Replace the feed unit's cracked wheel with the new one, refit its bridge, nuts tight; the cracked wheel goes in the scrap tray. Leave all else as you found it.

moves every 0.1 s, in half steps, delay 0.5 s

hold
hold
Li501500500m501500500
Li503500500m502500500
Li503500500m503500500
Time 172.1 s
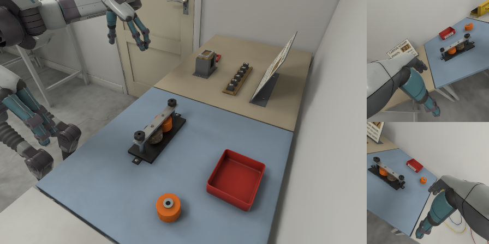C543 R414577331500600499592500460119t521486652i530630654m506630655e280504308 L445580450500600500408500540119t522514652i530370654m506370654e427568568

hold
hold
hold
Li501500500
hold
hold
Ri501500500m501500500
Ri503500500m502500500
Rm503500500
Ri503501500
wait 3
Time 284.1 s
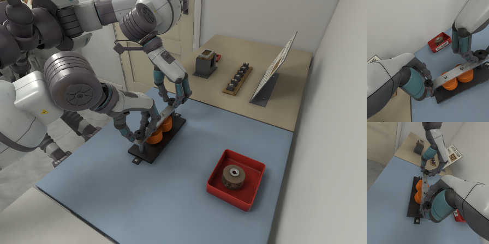C543 R467608354499600500585501552023t521537653i534580655m509580654e349580287 L488606395501600502421500562022t522464653i534421654m509421654e488559527

R502502501499578502500 L502500499499578502500
R502502501498576501500 L501500498499576502500e511540469
R502502499496580501500 L501500498501580502500
R502502499497586503500e593484538 L501500498501588502500
R504502499499586502500 L501500498502586501500
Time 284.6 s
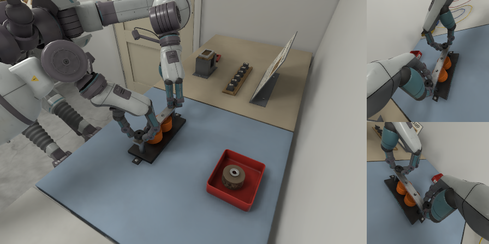C543 R467607354500600501598500480022t521537653i534579655m509580654e354575288 L489606395501600501485499599022t521463653i534421655m508421654e486566533

R502502499499556502500 L499498498502554501500e511506448
Rt504516496 L499498498502520501500
hold
Rt504518495i498493498
R500502500499502502500t502511497i499496498m500497499 L500500500502502499500t500487497i499506499m500505498
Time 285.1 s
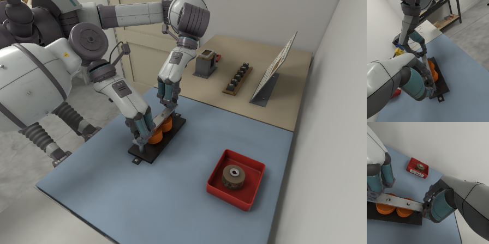C543 R467607355501600501557500418022t521537653i534579655m509580654e374572296 L489606394500600499558501582022t521463653i534421655m508422654e490575520

R500502500499510502500t501504500i500498500m500499500e507480504 L500500500502510499500t500496499i500502499m500502499
R501502498500516500500t500499500i501500500m500501500e506462505 L500498500502516499500t500501500i500499500m500499500
Re501460504 L500500500
R500502500501494502500t500500499i500501500m500501500e491464499 L498500499500494500500t500501500m500499500
R498502501501458502500t500500499i499502500m500502500e456474480 L498500501499458498500i500499500m500499500
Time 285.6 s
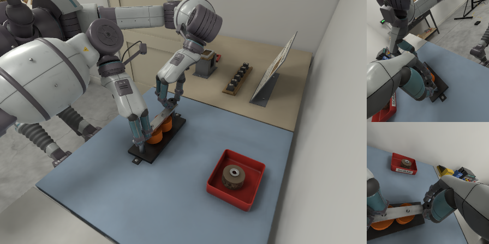C543 R467607355500600500543500410022t521536653i534578655m509579654e378572298 L489606394499600500570501571022t522464653i534421654m508422654e491575517

R498500501500424500500t500498500i499504500m500503500e422488463 L498500501499422498500t500502500i500497500m500497500
R496498499501410498500t500494500i500507500m500506500 L497498503499410498500t500506500i500494500m500493500
R495498497501414498500i500506500m500504500 L498498501500414500500t500505500i500494500
R499498496501418498500t501497500m500503500 L500500500498418501500i500497500m501496500e484466549
R501498498504420499500e430534476 L502500499498420499500
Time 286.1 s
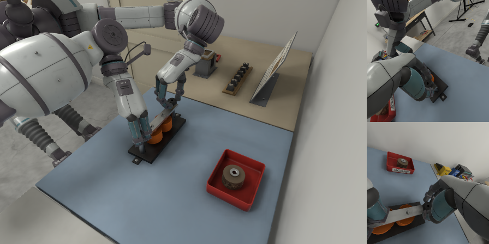C543 R467608355499600500542500409026t521534653i535580655m509581654e375563297 L489606394500600500571500570026t522466653i534419655m508420655e491574518

R499498498504420499500 L501498502497422497500
R499500498503422497500e450526486 L498500501499422498500
R501496498503422497500 L499498498499420498500e504488486
R499498498504420499500 L499500498499420498500
R501500498502418499500 L500504500499418498500
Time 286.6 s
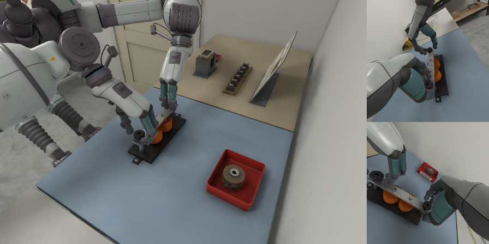C543 R467608355499600499596501471038t521528653i534587655m509587654e354568288 L489606394499600501494499600038t522471653i534413655m509413655e487566533

R501498498502418499500 L500500500501418498500e513472441
R501500498502420499500e536546510 L500500500501420498500
R501498498502416499500t500503501i500497500m500498501e563580520 L499498498501414498500t500496500i500504500m500503500
R502500499502404499500t500506501i500493500m500494501e585580532 L499500498501404498500t500494500i500507500m500507500
R501502498502408501500t500509500m500491500 L501500498503408497500m500505500e509476395
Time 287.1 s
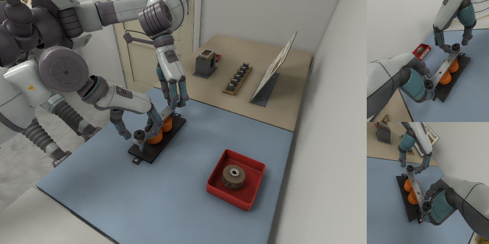C543 R466608354499600499593501536038t521528653i534587655m509587654e348573286 L488606395499600500434499575038t522471653i534413655m509413655e488563528

R502500499501436502500t500506500i500494500m500494500 L502498499503438497500t500495500i500506500m500505500e502474424
R500500500499468502500t500505500i500499500m500499500 L501498502503468497500t500496500i499505500m500501500
Rt500501499i499497499m500498499 L499496502t500496499i499502499m500503499
R496500501500516500500t501508498i499494498m500495498 L498500501502516499500t501488497i499504498m500505498
R498500501500556500500t502514496i498491498m500491497 L500500500502558501500t501483495i499508497m499507497e495498560
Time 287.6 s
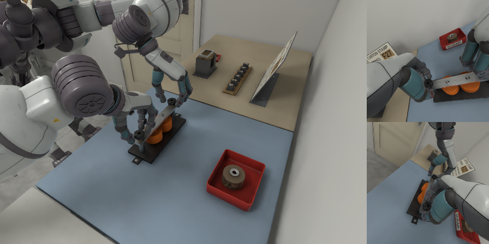C543 R467608354501600500531500595028t521534654i534582655m509582655e363588292 L488606394499600499400499496027t522466653i534419655m509418655e491556506

R496498501499588502500t502517495i499490497m500491496 L498498501500586500500
R497498503500594500500 L499498502498594501500t502483495i499509498m500507498
R499500502501590498500 L501498502498590501500e486524598
R498500501501586498500 L501498502498586501500t501484496
R499500502499584498500t503516496i498492498m500493498e470466490 L500498500499584502500
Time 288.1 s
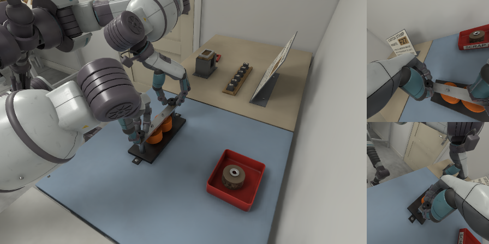C543 R467608354500600500528500596024t521536653i534581655m509580655e363588292 L488606394500600500400500493023t522465653i534421654m509421654e491554506

R499500502500582500500e486460494 L500500500497582503500
R499500502499580498500 L500500500497580503500
R501502502499578498500 L500500500499580502500
R501502502500578500500e538482509 L502500499499578502500e497518509
R501502502500578500500 L502500499499576502500
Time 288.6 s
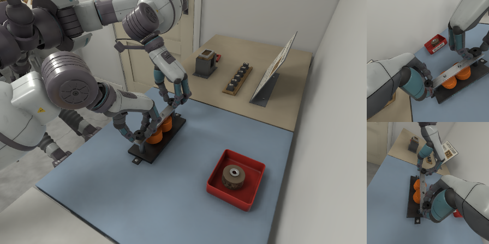C543 R467608354499600500589501545022t521537653i535580654m509579654e350582287 L488606395501600502427500568022t522464653i534421655m509421654e487560528

R501502502498578501500 L500500500499578502500e510538472
R502502501498580501500 L500500500501578502500
R502502501498584501500e588486536 L502500499501584502500
R502502501498590501500 L501500498502590501500
R502502501496578501500t501508498i499496499m500497499e581478538 L501500498502578501500t501492498i499504499m500504499
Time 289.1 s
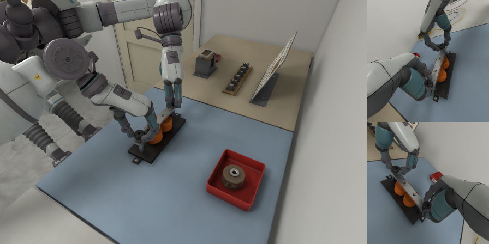C543 R467607354499600501596501473022t521537653i534580654m509579654e356576289 L489606395501600500492500600022t521464653i534421655m509421654e486566533

R502502501497552503500t500500499i500499500m500499500e550454526 L499500498502550499500t500499500i500500501m500501500
R502502499499526502500t501500500i500501500m500501500e521454513 L500498500502524499500t499500500i500499500m500499500
R500502500498508501500t501500500i500502500e506464506 L500500500502506499500t499500500
R501502502498478501500t501500500m500501500e476460491 L500502500502476499500t500500499i500499499m500499499
R501502502500438500500t501500500i500502500m500502500 L500500500502438499500t500501500m500498500
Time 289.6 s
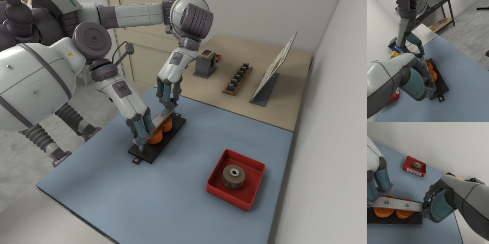C543 R467607355500600501551501414022t521536653i534580654m509579654e376573297 L489606394500600500564500577022t521464653i534422655m509421654e491575518

R498498499502414499500t501496500i500505500m500506500e410498461 L499498502499414498500t500504500i500495500m500495500e484476576
R495498497501410498500t501495500i500505500m500508500 L496498501498412499500t500506500i499492500m500494500
R498496499503416497500m500506500e417532467 L498498501498416499500t500504500
R499498498504420499500t500498500m500502500 L500502500498418499500i499497500
R501500498504420499500 L502500499498420499500i500501500e489466526
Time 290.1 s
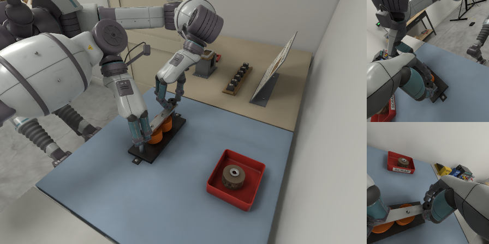C543 R467608355499600499547500412027t520533653i534581654m509580654e373563296 L489606394500600501566500575026t521466653i535419655m509420654e490574520

R501498498503422497500i499500500m500499500 L500498500499422498500
R499498498503422497500 L498498501499422498500e501484496
R499498498503420497500t500501500 L498500501499420498500
R501500498504420499500e486518496 L500498500499420498500
R501498496502420499500 L499498498499420496500
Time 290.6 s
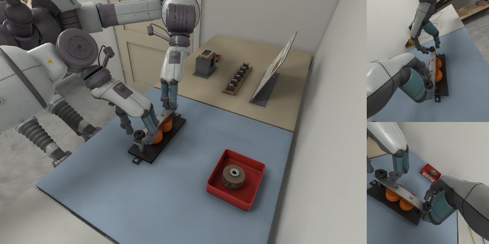C543 R467608355498600499596501471038t521529653i534587654m509588654e353569288 L489606394500600501494499600038t521471653i533412655m509413654e486567533

R501498498502420499500 L499500498501418496500
R502498499502418499500t500501500m500499500e548566514 L500500500501416498500t501498500i500501500m500501500e513472421
R501498498502410499500t500505500i500496500m500496500e575590527 L500500500501410498500t501494500i500505500m500504500
R501502498502402501500t500508500i500492500m500492500 L501498498501402498500t500491500i500508500m500508500
R501502498501422502500t500503500i500493500m500494500 L501500498503422497500t500495500i500505500m500505500e505470408
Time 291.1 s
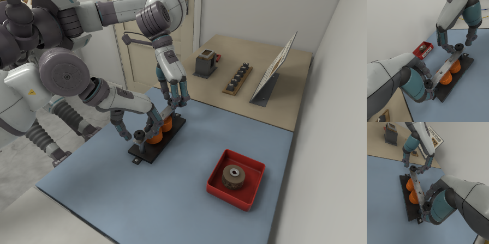C543 R467608354499600499590501543037t521529653i533587654m509587654e348574286 L488606395499600500429499570038t521471653i534413655m509413654e488562526

R502498499501452502500t500503499i500499499m500499499 L499498498503454497500t500496500i500506500m500505500
Rt501507498i499498499m500498499 L498496501501480498500t501497499i500501500m500501500
R498500501498500501500t501514496i499494498m500495498 L498498501502498499500t502490497i499504498m500503498
R498500501498536501500t501514496i499493498 L500500500502536499500t502484495i498507497m499506497e497494537
R498500501501576502500t501514496i499492498m500493497 L500500500500576500500t502483495i498509497m499507497
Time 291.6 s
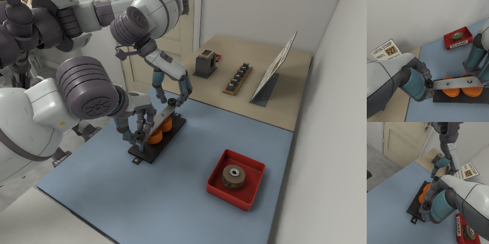C543 R467608354501600500531500595027t521535653i533582655m509582654e365588292 L488606394499600499400499496026t521466653i534419655m509418654e491556504

R497498503500592500500 L499496502500592500500
R499500502500592500500t502513497 L501498502498592501500e486520598
R501500502501588498500 L502498501499588502500
R501500502501584498500 L501498502499584502500
R501500502499582498500e481468491 L502498499496582501500
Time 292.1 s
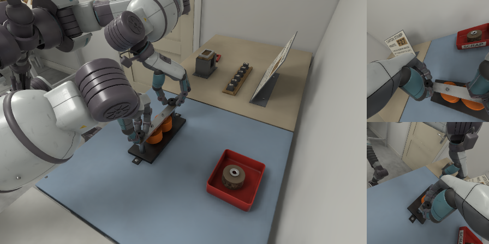C543 R467608354499600499535501594023t521538652i533582654m509581654e360587291 L488606394500600501400500501023t521464653i533421654m509421653e490555509

R501502502500580500500 L502498501497582503500e488524550
R501502502500578500500 L502498501497580503500
R502502499500578500500e529484506 L502498499499578502500
R502502499498578501500 L502498499499578502500
R502502499498576501500 L501498498499578502500
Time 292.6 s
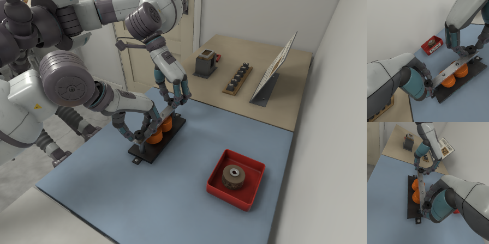C543 R467608354499600500593501537023t521537652i533581654m509580653e349581287 L488606394501600502433499574023t521464653i533420654m508421654e487562529

R502504501498576501500e568484523 L501498498499576502500e514564462
R502504499498582501500 L501498498501582502500e518592436
R502504499497592503500 L501500498501592502500t500484496e519596411
R502504499497588503500 L501500498501586502500
R502502499497552503500 L499498498502552501500
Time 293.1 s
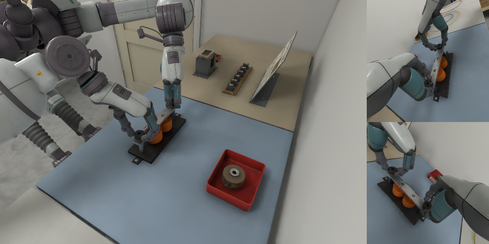C543 R467607355500600501594501466023t521537653i533580654m509580653e358577289 L489606395501600501500499600023t521463653i533420654m508421654e487568532

Rt504516496i500495499m499495499
R499502498499502502500
hold
R501504498501502502500t502510498i499496499m500497499e501484502 L499498498500502500500t501490498i499505499m500504499
R501504498501512502500t500502500i500499500m500499500e502466501 L499498498500512500500t500498500i500501500m500501500
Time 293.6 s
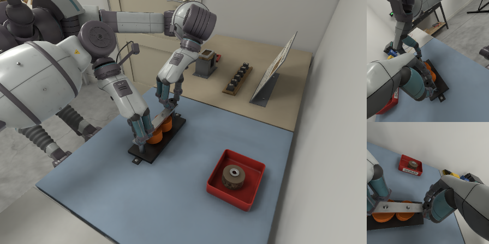C543 R467607355501600500544500410023t520537653i533579654m509580653e377574297 L489606395500600499570501572023t520464653i533420654m508421654e491586515

R501504498501516502500t500499500i500501500m500501500e508458506 L501498498500516500500t501500500i500499500m500499500
Re503464503 L501500498t500500499
R500504500501488502500i500502500m500502500e484462495 L500500500502488499500t500500499i500499500m500499500
R498502501500448500500t501500500e447472477 L500500500502448499500t499501500i500499500m500499500
R498498499500414500500t500497500i500504500m500504500 L498500501500414500500t499503500i500496500m500496500
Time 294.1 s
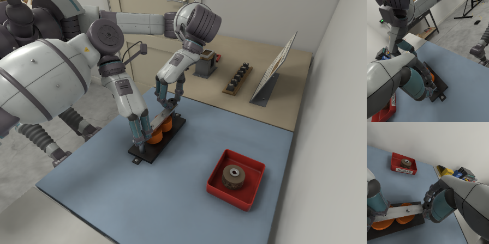C543 R467607355500600500541500409023t521536653i534580654m508580654e378570298 L489606394500600500571500570023t520464653i533421654m508421654e491586514

R495500497502404499500 L497500503500406500500t500505500i500494500m500495500
R497498497502408499500 L498498501498410499500t501504500m500495500
R499500496503412497500t500498500i500501500m500502500 L500500500498414499500
R499500498503414497500i500502500 L500502500498414499500e492474530
R499498498504416499500 L500500500499416498500e499484509
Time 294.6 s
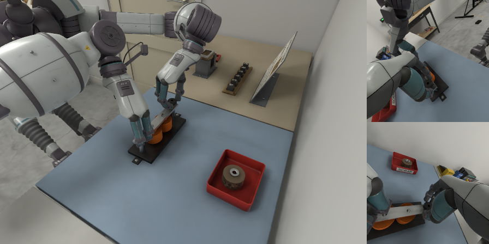C543 R467608355499600499565500424029t521533653i534582654m508582654e369563294 L489606394500600501549499587029t520467653i534418655m508418654e490584521

R499498498504418499500t501499500m501501500 L498498501499418498500
R499498498504418499500m501501501 L500502500499418498500
R501500498502418499500e493520498 L500500500499418498500
R501498498501418498500 L500500500499420498500
R502498499504418499500e530538508 L499500498501420498500
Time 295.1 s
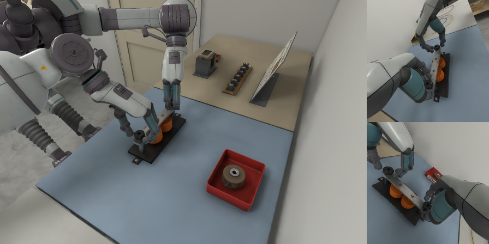C543 R467608354499600499600501495035t521530653i534586654m508586654e350570287 L489606395499600501471499596037t521471653i534413655m508413654e487579531

R502498499502418499500t500502500m500498500e553570517 L499500498503418497500t500498500i500502500m501501500
R501500498502412499500t500505500i500496501m500494500e575582527 L499500498503410497500t500494500i500505500m501504500
R501502498502406501500t500508500i500493501 L500500500501406498500t500491500i500509500m500508500e511476398
R502500499501426502500t500504500i500490500m500494500 L500502500503426497500t500496500i500505500m500509500e506458425
R501498502501456502500t500503500i500495499m500500499 L501498502503456497500t500497500i500505500m500504500e500440460
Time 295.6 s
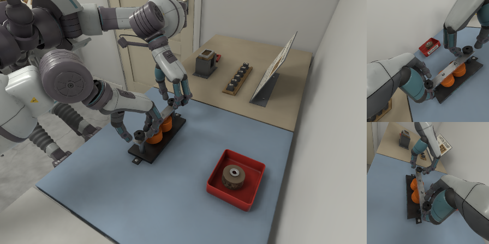C543 R466608354500600499581501558037t521530653i534587654m509587655e350577287 L488606395499600499417499556037t521471653i534413655m508413654e490577519

R498498501500480500500t500499500m500498499 Lt502496499i500502500m500500499e497450484
R498498499500498500500t501507498i499495498m500496498 L498498501502500499500t502488497i499504498m500502498e498466499
R500500500499536502500t501513496i498492498m499492498 L500500500502536501500t502482495i499508497m499505497e495468537
R500500500499576502500t501516496i498490498m499491497 L502500499501574502500m499506498e492482582
R498498501500594500500 L501496502498592501500i499509498
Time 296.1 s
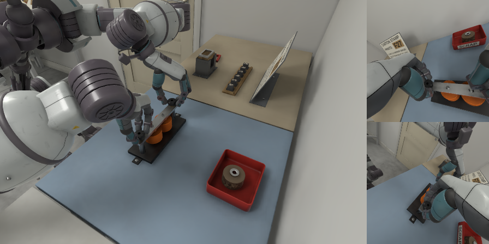C543 R467608354500600500522500597025t522536653i534581655m509581655e366588293 L488606394500600499401500487026t520466653i534420655m509420654e493568500

R500500500501592498500 L501498502498592501500
R500500500501588498500 L502500499498590501500m500506498
R500502500499584498500 L502498499498586501500
R500502500500582500500e479466494 L502498499497582503500
R500502500500582500500 L502500499497580503500
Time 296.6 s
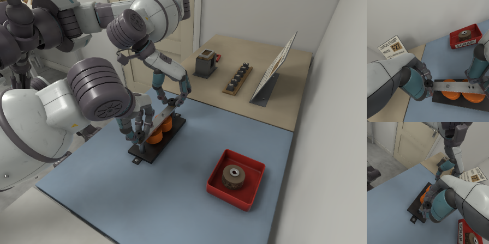C543 R467608354499600499551501586022t521537653i534579655m509580654e357586289 L488607395500600501402500518023t521463653i534420654m508421653e491563513

R500502500499580498500 L502500499499580502500
R499504498499580498500e530482508 L501500498499580502500
R501504498498580501500 L501500498499580502500
R502504499498580501500 L501500498499580502500
R502504499498580501500e572484524 L499500498501580502500e512554457
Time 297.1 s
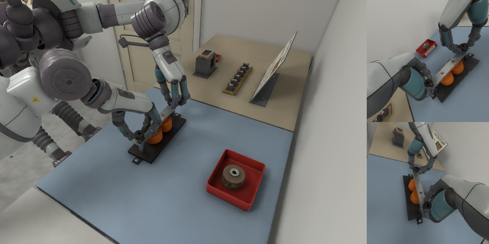C543 R467608355499600500599501516022t521537653i534579655m509580654e349580287 L489606395501600501451500587022t522463653i534420655m508421653e487569531

R499504498499586502500 L499498496501588502500e514588424
R502504499499598504500 L499500498502598501500e514598395
R502504499497586503500t500508498i499496499m500497499e588480540 L499500498502586501500t500492498i499504499m500503499
R499504498497556503500t500501500i500501500m500500501e552462526 L499500498502556501500t501500500i499500500m500500499
R498504499497526503500t501500500m500501500e523456514 L498498499502526499500t500501500i500499500m500499500
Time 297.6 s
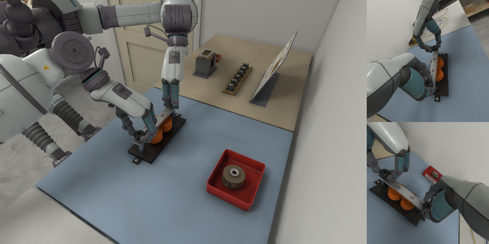C543 R467608355501600501583500445022t521536653i534578655m509579654e362576291 L489606395501600500523500597022t521463653i534420655m508421653e488578528

Rt501500500i500502500m500501500e506466505 Lm500499500
R500502500501474502500i500501500m500501500e471462488 L500500500504476499500t499500500i500499500m500499501
R500502500501432502500t501500500i500502500m500502500e432474469 L500502500504432499500i500498500m500498500
R496498499500406500500t501496500i500505500m500505500 L498498501499406498500t500504500i500494500m500495500e487478586
R494498500502404499500t500495499i500507500m500506500e404530458 L496498501498406499500t500505500i500494500m500495500
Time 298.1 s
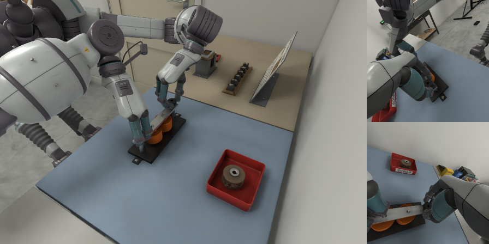C543 R467608355501600500537500407024t521534653i534579655m509580654e378568298 L489606394499600499575501567025t522465653i534420655m508421653e491591511

R495498497504410499500t499495499 L496498501498410499500i500496500m501496501
R499502496504412499500t499498500 L500504500499414498500t500502500i500499500m501498501
R501498498503414497500 L502502499498416499500e495464531
R500498500503416497500 L500500500498416499500m500499500
R499496498503418497500t500501500e462512491 L499496502499418498500
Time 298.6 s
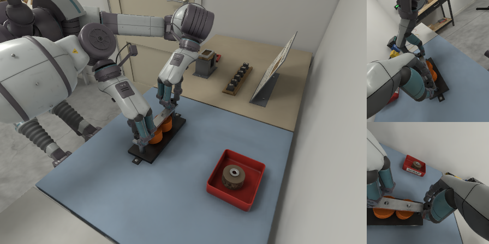C543 R467608355499600499576500435031t522531653i534583655m509584654e362565291 L489606394500600501535499594032t521468653i534415655m508417654e489588524

R499498498504418499500 L498500501499418498500
R503496497504418499500 L500500500499418498500e512478457
R504498499502418499500 L499502498501420498500
R502498499502420499500e543554512 L500500500501420498500
R502498499502420499500t500503500i500496500m500497500e563584520 L500500500501418498500t500496500i500504500m500503500
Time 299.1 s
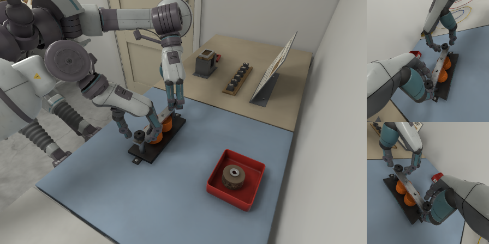C543 R466608355499600499599501516038t521528653i534587655m509587654e348572286 L488606395499600500451499587038t521471653i534413655m509413654e488581529

R501500498502418499500t500507500i500492500m500494500e571576526 L499500498503418497500t500493500i500508500m500507500
R501500498502418499500t500510500i500494500m500491500 L499500498503420497500t500490500i500506500m500510500e510474409
R500498500501436502500t500504500i500494500m500495500 L500498500503436497500t500496500i500506500m500505500e505448434
R501498502501460502500t500503500i500499499m500501500 L501496502504460499500t501500500i499502500m500501500e500434465
R498498501501480502500t500503499i499496499m500498499 L498496501502480499500t502494498i499504499m500502498e498446486
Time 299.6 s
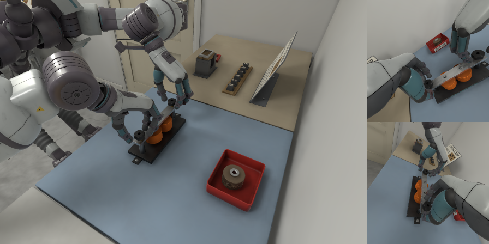C543 R467608354500600499562501579036t521530653i534586655m509586654e355583289 L488606395499600499405499530036t521470653i534414655m509414654e491577513

R498498501500496500500t501511497i499493498m500495498 L499498498502496499500t502486496i499506498m500505497e498462501
R498500501498532501500t501512496i499492498m500493497 L500500500502532499500t502488497i499506498m500505498e497470537
R498500501499574502500 L500498500500572500500t502488497i499507498m500505498e492480584
R499500502500592500500m500494498 L501498502498592501500t502487497m500506499
R500500500499592498500t503513497i499493498m500493498 L500500500498594501500t502485496i499508498m500507498e488534598
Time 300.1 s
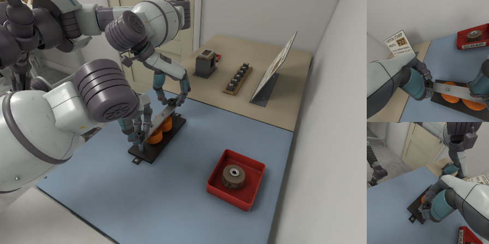C543 R467608354500600500517500598026t521536653i534582655m509582655e367588293 L488606395500600500402500483025t521465653i534420655m509420654e492566500

R500500500501588498500t503516496i498492498m500492498 L500500500498590501500t501483496i499509498
R500500500501586498500 L500500500499586502500
R500500500499582498500e477470492 L500500500499582502500
R500502500500580500500 L500500500497582503500i498509497
R500502500500580500500e513474502 L500500500497582503500e490518536
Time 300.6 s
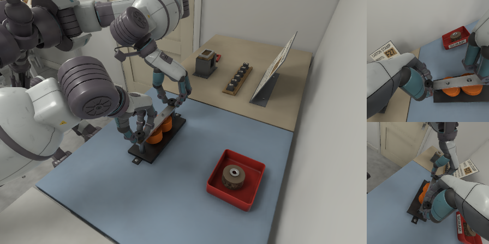C543 R467608354499600499564501577023t520537652i534580654m509580654e354585289 L488607395500600501406500533022t522464653i534420655m509421654e490564517

R500502500500580500500 L502500499499580502500
R500502500498580501500 L502500499499580502500
R502504499498580501500 L501500498499580502500
R502504499498580501500e570482523 L499500498499580502500e510550459
R502504499499586502500 L499500498501586502500e514584431
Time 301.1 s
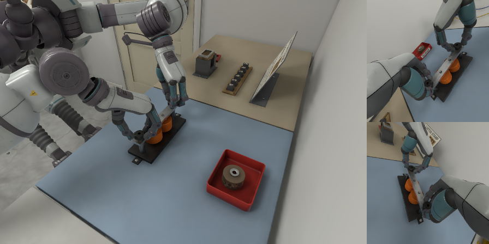C543 R467608354499600500599501510023t521537653i534580654m509580654e350579287 L489606395500600501457499590022t521463653i534421655m509421654e487571532

R502504499499596502500 L501500498501596502500e514598402
R502504499499584502500 L499500498501584502500e510568405
R500502500497546503500 L499500498502546499500
hold
hold
